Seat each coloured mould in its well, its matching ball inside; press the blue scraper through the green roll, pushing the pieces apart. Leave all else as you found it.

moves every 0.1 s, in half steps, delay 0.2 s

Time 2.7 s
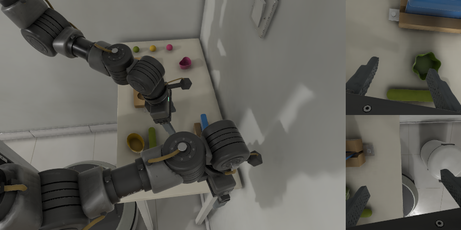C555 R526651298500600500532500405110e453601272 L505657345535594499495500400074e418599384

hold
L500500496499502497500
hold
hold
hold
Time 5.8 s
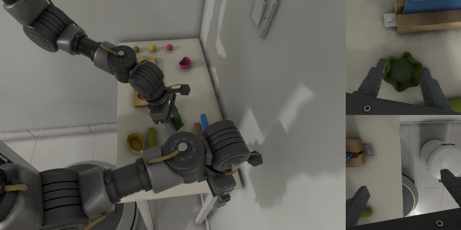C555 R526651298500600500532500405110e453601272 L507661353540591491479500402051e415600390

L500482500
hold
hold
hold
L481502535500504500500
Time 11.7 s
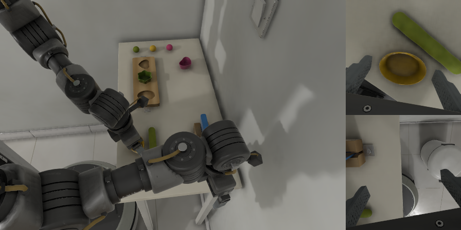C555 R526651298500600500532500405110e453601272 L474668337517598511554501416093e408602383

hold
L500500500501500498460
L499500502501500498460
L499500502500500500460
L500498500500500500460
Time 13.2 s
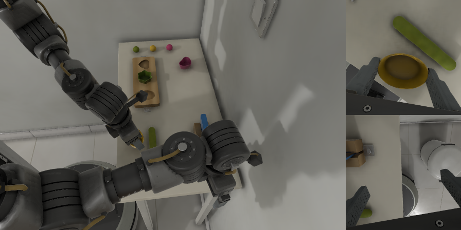C555 R526651298500600500532500405110e453601272 L474658337518598511554500416070e410602386

hold
L503500525500484500500
L505500550500470500500
L506500565500462500500
L505500567500460500500
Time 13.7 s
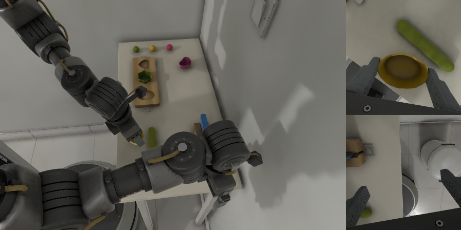C555 R526651298500600500532500405110e453601272 L474657342516598513562500421070e410602388

L507500568500458500500
L506500565500458500500
L505500567500458500500
L507500568500458500500
L507500568500458500500
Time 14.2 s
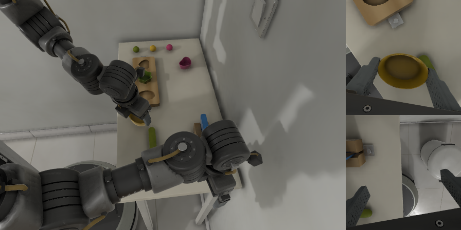C555 R526651298500600500532500405110e453601272 L476657358511598517586500448070e409602394

L506500565502460501500
L506500565502460501500
L506500565500458500500
L506500565500460500500
L504502564500460500500
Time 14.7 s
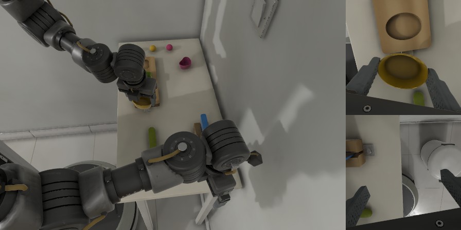C555 R526651298500600500532500405110e453601272 L478657375503598520598500482070e408602398

L505510561500462500500
L503520551500468500500
L503532529502480501500
L500538511
L500536500
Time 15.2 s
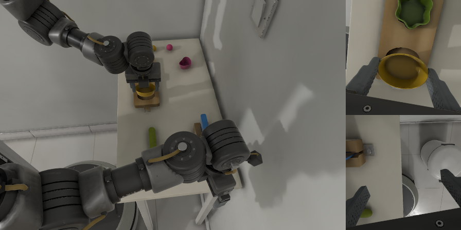C555 R526651298500600500532500405110e453601272 L479661389497598520599501512070e409602398

L500528500
L500516500
hold
hold
L500502500500502500515
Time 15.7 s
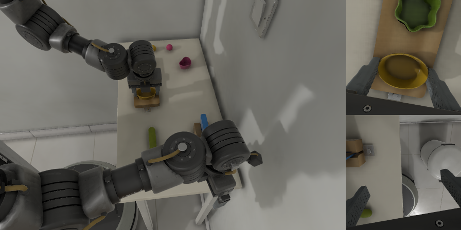C555 R526651298500600500532500405110e453601272 L479667389497598520599500512070e408602394

hold
hold
hold
L500494500
L500466500
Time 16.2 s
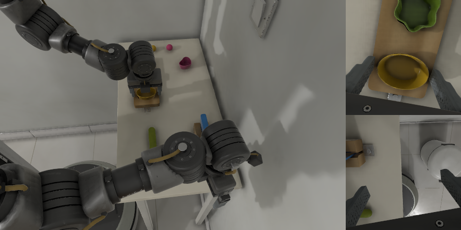C555 R526651298500600500532500405110e453601272 L479667389497598520599500512085e408602394

L505438504
L524436527500510500500
L545454553500522500494
L563476573500532500500
L571492579500536500494
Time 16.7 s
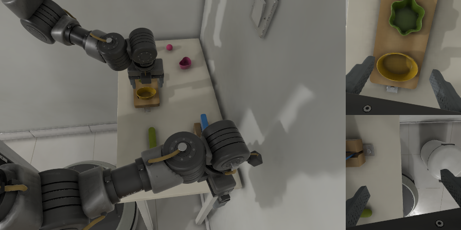C555 R526651298500600500532500405110e453601272 L483656394499598521600500504082e411600401

L574498582500538500500
L575500585500538500497
L573500584501538498500
L573500584501538498496
L573500584501538498500
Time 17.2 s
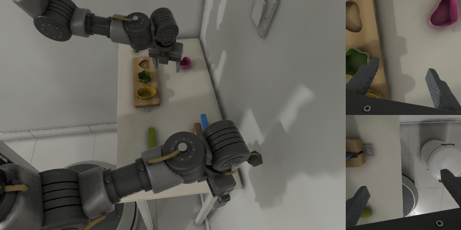C555 R526651298500600500532500405110e453601272 L502655414505598520596500472073e422596400

L573502580501538498500
L558516563501530498500
L544528546501522498500
L522524524
hold
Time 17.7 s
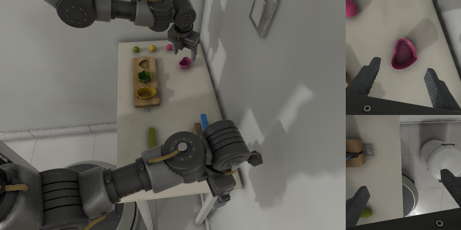C555 R526651298500600500532500405110e453601272 L517659432511598517585500447069e438587404

hold
L499498502500500500500
L499500502
hold
L500514500
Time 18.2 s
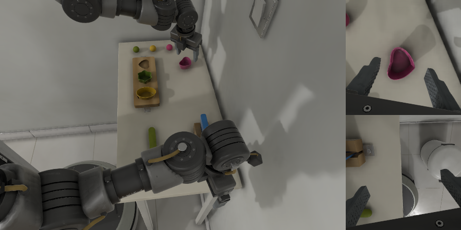C555 R526651298500600500532500405110e453601272 L518660433511598517584500445069e439585405

L498538499
L498550499
L500542500
L502522501
L500508500
